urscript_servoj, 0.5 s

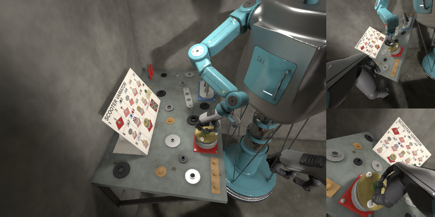R joints 70 1 -105 94 39 -104 134, 390 6 98, 0 1 -100, 82 -58 0, 11, tips 18 28 107, 19 63 109, 6 45 63. L joints 38 87 -35 113 113 -63 -46, 373 350 283, 0 0 -100, -42 91 0, 14, tips 17 -27 106, 17 -68 108, 6 -44 74. Torso joints 429. Base. Camera 692 438 757, -18 -71 -69, -93 35 -12
servoj([1.2205, 0.0163, -1.8330, 1.6471, 0.6798, -1.8085, 2.3458]) # right
rq_move(226) # right
set_thumb([0.018, 0.028, 0.107]) # right
set_index([0.019, 0.063, 0.109]) # right
set_middle([0.006, 0.045, 0.063]) # right
servoj([0.6650, 1.5127, -0.6178, 1.9667, 1.9750, -1.1078, -0.8100]) # left
rq_move(217) # left
set_thumb([0.017, -0.027, 0.106]) # left
set_index([0.017, -0.068, 0.108]) # left
set_middle([0.006, -0.044, 0.074]) # left
set_torso([0.429])
set_base([0.000, 0.000, 0.0000])

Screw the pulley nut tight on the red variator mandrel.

servoj([1.4241, 0.2362, -2.0668, 1.9026, 0.4793, -1.1961, 1.8043]) # right
rq_move(216) # right
set_thumb([0.017, 0.026, 0.107]) # right
set_index([0.018, 0.068, 0.108]) # right
set_middle([0.006, 0.044, 0.074]) # right
servoj([0.6629, 1.5120, -0.6195, 1.9653, 1.9741, -1.1056, -0.8122]) # left
rq_move(216) # left
set_thumb([0.017, -0.026, 0.107]) # left
set_index([0.017, -0.068, 0.107]) # left
set_torso([0.430])
set_base([0.000, 0.000, 0.0001])
